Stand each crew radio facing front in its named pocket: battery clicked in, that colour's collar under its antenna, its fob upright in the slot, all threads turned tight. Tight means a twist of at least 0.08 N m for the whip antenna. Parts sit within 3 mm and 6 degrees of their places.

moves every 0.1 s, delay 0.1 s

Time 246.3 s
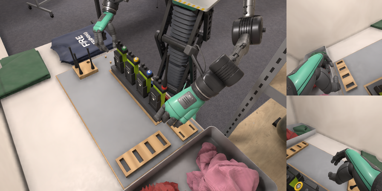C552 R455634419523592468427494432029t515525624i524569626m507569626r490540566l479539559e444589536 L516630327485597521581500558018t517476607i517430608m506457574r490460566l478461560e591603397

R450517547
R450520545499498500500
R450524543499497499500
R452529541500497499500
R457536534500497499500
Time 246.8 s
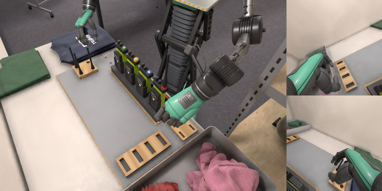C552 R430646442526591468430495428029t515525624i524569626m507569626r490540566l479539559e443571553 L516630327485597521581500558018t517476607i517430608m506457574r490460566l478461560e591603397

R465546525500497499500
R478553511499497500500
R495556496499497500500
R508552486500497500500
R514542481500497500500
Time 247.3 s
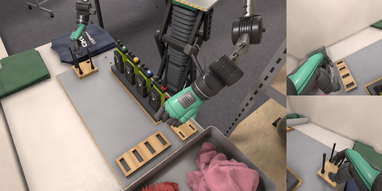C552 R421672446529590469434495425029t515525624i524569626m507569626r490540566l479539559e443582545 L516630327485597521581500558018t517476607i517430608m506457574r490460566l478461560e591603397

R514529483500498500500
R511517488
R506509494
hold
R500501500
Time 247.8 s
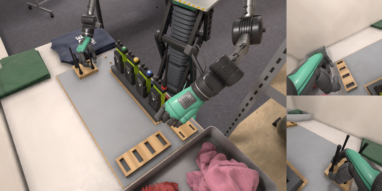C552 R426681440530590469436495424029t515525624i524569626m507569626r490540566l479539559e445590540 L516630327485597521581500558018t517476607i517430608m506457574r490460566l478461560e591603397

R500500500
hold
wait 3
R500503499500499500500t500505500i500494500m500494500
R500507499
R500508499t500505500i500494500m500494500
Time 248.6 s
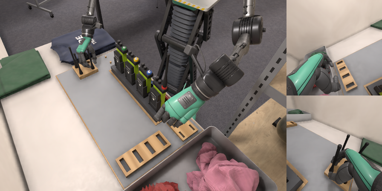C552 R426682440530590470436495423023t515527625i524565626m507566626r490540566l479539559e445590538 L516630327485597521581500558018t517476607i517430608m506457574r490460566l478461560e591603397

R500507499t500505500i500494500m500494500
R500505500t500504500i500494500m500494500
Rt500505500i500494500m500494500
R500501501t499500500i500494500m500499499
Rt500502500i500496500m499497499
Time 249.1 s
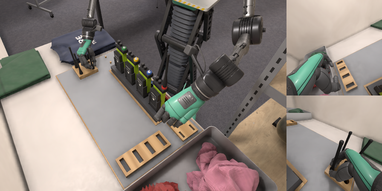C552 R426684440530590469436495423011t515532625i524557626m507558627r490540566l479539559e445591537 L516630327485597521581500558018t517476607i517430608m506457574r490460566l478461560e591603397

Rt500509497i499496498m499494497r500500499l500500499
R500501500t501516495i498495497m499492497r500500497l500500497
Rt501519493i498493496m499491496l501500497
R500500500t501516495r500500497
R500494500t501517494r500500497l501501498
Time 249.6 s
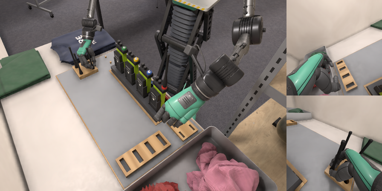C552 R426685440530590470436495423008t516534624i524555625m506558626r490540563l479540557e445591537 L516630327485597521581500558018t517476607i517430608m506457574r490460566l478461560e591603397

R500486500t501517494m500490496l501500498
R503476499t500512496i498495499m500493497r500500497l500500498
R508469497500499500500m500492497l500500498
R518462491500497501500r500501497l500500498
R529458484500496501500t501513496i499494497l500501498
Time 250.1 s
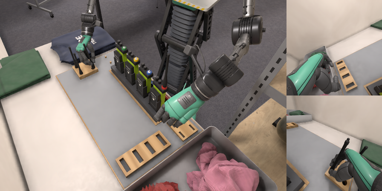C552 R428674439530591470437495423008t515534624i524556626m506558626r490540559l479540554e445588543 L516630327485597521581500558018t517476607i517430608m506457574r490460566l478461560e591603397

R537455478501495501500t501515495i499493497m500491496l500501498e498493504
R540454474501494501500t501517494i498493497r499501499
R540456469501493501500t501518494i498492497m500490495l500501499
R541459466501493501500r500501499
R543462464501493501500t501517494r500501499
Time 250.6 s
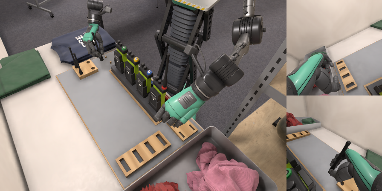C552 R447652427530592475445495417008t515534624i524555625m506558626r490541557l478541551e444588541 L516630327485597521581500558018t517476607i517430608m506457574r490460566l478461560e591603397

R544465463501493501500
R547470462501494501500
R549474462500495501500t500516495i498494498m499491496r500501499e504519456
R552479463500496501500t500512496i499495498m499492496
R553484465500496501500t500513496
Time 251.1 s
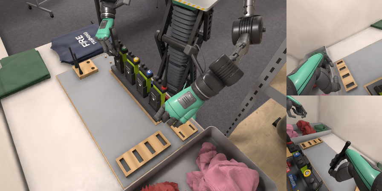C552 R472636408530593479454495411008t515534624i524555625m506558626r490543556l478542551e447598521 L516631327485597521581500558018t517476607i517430608m506457574r490460566l478461560e591603397

R554488467500497501500t500512496
R552492470500498501500
R545496475e519510462
R535499481500499500500
R524501488500499500500
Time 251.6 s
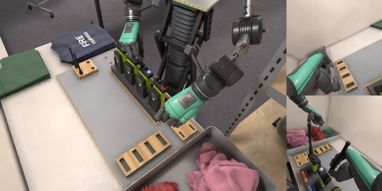C552 R497631393530593481458495410008t515533624i524555625m506557626r490543556l478542551e457605500 L516630327485597521581500558018t517476607i517430608m506457574r490460566l478461560e591603397

R515503494
R506502497
hold
hold
hold
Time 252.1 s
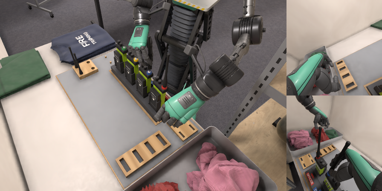C552 R503632391530593481458495409008t515533624i524555625m506557626r490543556l478542551e459606497 L516631327485597521581500558018t517476607i517430608m506457574r490460566l478461560e591603397

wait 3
R501501500499500502500
R501504500498501504500
R501506500497501504500
R500506500
R500506500499500501500
